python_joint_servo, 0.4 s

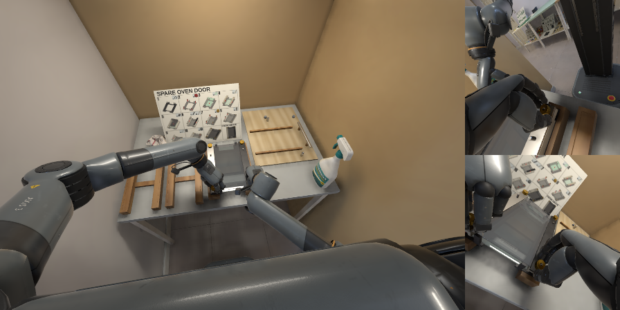R joints -7 25 -41 104 -16 -58 54, 454 -139 49, 0 -1 -100, 100 -5 0, 23, tips 17 27 124, 25 67 125, 6 66 124, -13 41 63. L joints 55 32 -81 78 106 -59 -88, 457 28 51, 0 1 -100, 62 78 1, 24, tips 17 -27 124, 25 -67 124, 6 -67 124, -13 -41 63. Torso joints 846. Base. Camera 122 -10 760, 57 -8 -82, -14 -99 0
right.servo_j([-0.122, 0.433, -0.716, 1.814, -0.277, -1.009, 0.951])
right.gripper.move(0.023)
right.move_thumb(0.017, 0.027, 0.124)
right.move_index(0.025, 0.067, 0.125)
right.move_middle(0.006, 0.066, 0.124)
right.move_ring(-0.013, 0.041, 0.063)
left.servo_j([0.956, 0.564, -1.414, 1.355, 1.851, -1.038, -1.529])
left.gripper.move(0.024)
left.move_thumb(0.017, -0.027, 0.124)
left.move_index(0.025, -0.067, 0.124)
left.move_middle(0.006, -0.067, 0.124)
left.move_ring(-0.013, -0.041, 0.063)
torso.move(0.846)
base.move(0.000, 0.000, 0.000)

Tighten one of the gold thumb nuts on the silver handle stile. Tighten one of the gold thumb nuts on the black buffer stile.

right.servo_j([0.096, 0.822, -0.889, 1.884, 0.340, -0.679, 0.407])
right.move_thumb(0.018, 0.027, 0.123)
right.move_ring(-0.013, 0.041, 0.065)
left.servo_j([0.900, 0.776, -1.533, 1.682, 1.470, -0.518, -0.652])
left.move_index(0.025, -0.066, 0.124)
left.move_ring(-0.013, -0.041, 0.066)
torso.move(0.845)
